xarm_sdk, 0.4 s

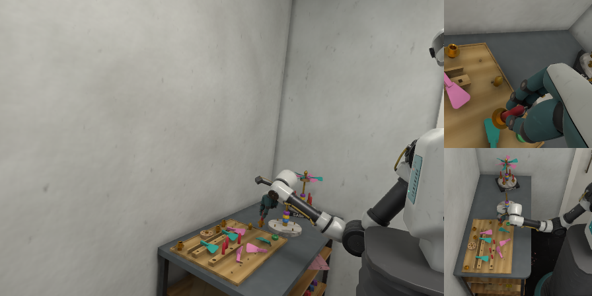R 523 -342 134, 16 3 -99, 50 -87 5, 3, tips 15 37 124, 24 56 126, 6 54 126, -10 43 56, -22 42 51. Base. Camera 206 744 545, 45 -88 -12, -88 -46 9
arm.set_servo_cartesian([523.1, -341.8, 134.3, 177.0, -8.7, 30.2])
arm.set_gripper_position(29)
arm.move_thumb(15.0, 36.7, 124.4)
arm.move_index(24.0, 55.6, 125.6)
arm.move_middle(5.9, 54.3, 125.9)
arm.move_ring(-10.5, 42.6, 55.5)
arm.move_little(-22.1, 41.9, 50.6)
base.move(0.0, 0.0, 0.0)

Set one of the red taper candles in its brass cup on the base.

arm.set_servo_cartesian([518.5, -384.4, 135.6, 177.1, -8.4, 12.1])
arm.set_gripper_position(0)
arm.move_thumb(14.9, 47.3, 121.2)
arm.move_index(21.6, 46.2, 121.9)
arm.move_middle(5.8, 48.8, 123.0)
arm.move_ring(-10.3, 42.5, 55.8)
arm.move_little(-21.7, 41.9, 50.5)
base.move(0.2, 0.1, 0.0)
